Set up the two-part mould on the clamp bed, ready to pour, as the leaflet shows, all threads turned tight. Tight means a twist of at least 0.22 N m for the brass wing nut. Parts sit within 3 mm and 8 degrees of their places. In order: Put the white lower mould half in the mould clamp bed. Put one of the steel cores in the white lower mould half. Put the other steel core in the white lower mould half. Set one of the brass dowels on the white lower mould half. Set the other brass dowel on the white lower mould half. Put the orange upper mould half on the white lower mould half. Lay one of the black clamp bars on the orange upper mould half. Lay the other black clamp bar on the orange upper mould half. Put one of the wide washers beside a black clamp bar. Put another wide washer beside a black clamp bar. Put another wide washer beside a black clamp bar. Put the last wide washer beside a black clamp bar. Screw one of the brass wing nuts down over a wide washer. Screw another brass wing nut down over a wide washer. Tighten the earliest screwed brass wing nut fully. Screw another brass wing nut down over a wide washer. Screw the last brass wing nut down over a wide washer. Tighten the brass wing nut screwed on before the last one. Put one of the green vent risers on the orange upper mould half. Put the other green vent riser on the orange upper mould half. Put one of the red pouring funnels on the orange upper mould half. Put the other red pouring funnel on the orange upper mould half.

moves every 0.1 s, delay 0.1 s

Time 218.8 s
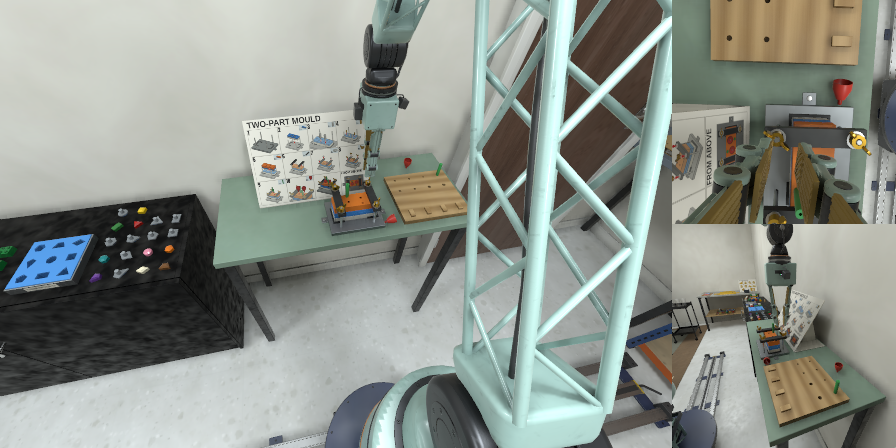C549 R530638428499600499509499400026e540468348

R549509525
R548510525
R548511525
R548511525
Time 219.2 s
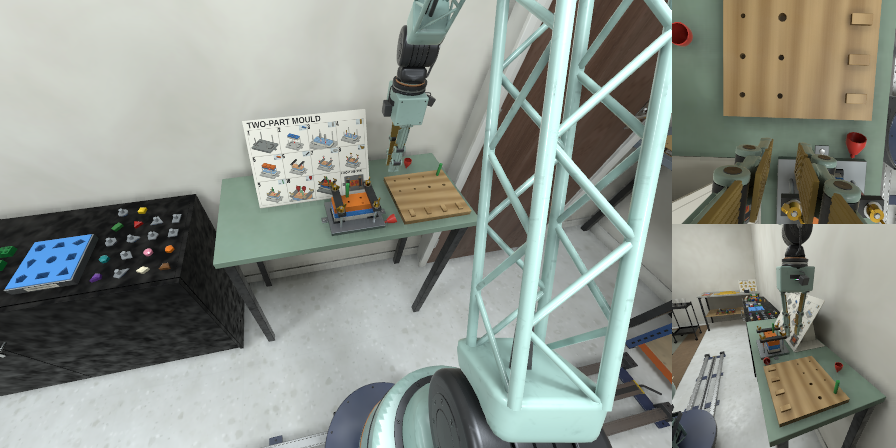C549 R551642439498600499510499400026e551474357

R548511525
R548511525
R548511525
R549512525
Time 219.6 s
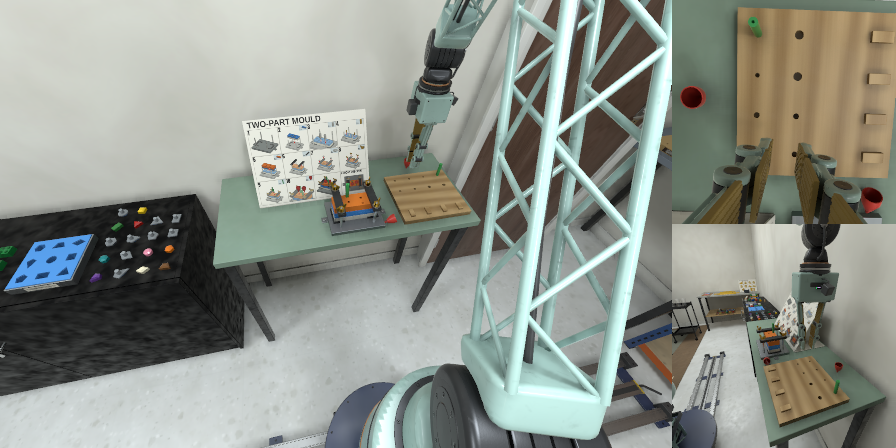C549 R572646450499600499510499400026e563482365

R549512525
R547511524
R540509521
R532507517
